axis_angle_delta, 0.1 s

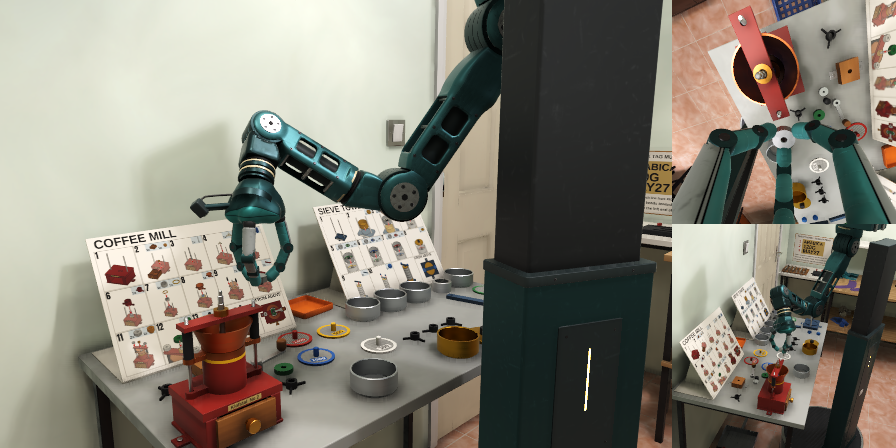R 89 448 242, 0 0 -100, 91 -42 0, 21, tips 0 -19 152, 17 10 152, -16 9 152. Base. Camera -766 576 481, 94 -29 -18, -30 -95 -2

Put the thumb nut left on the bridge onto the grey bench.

position: 1.7 -2.6 -0.7; rotation: 0.00 0.00 -1.00 7.0; gripper: 0.7; thumb: 0.0 0.7 -0.3; index: -0.9 -0.5 -0.4; middle: 0.8 -0.5 -0.4
base: 0.0 0.0 0.0
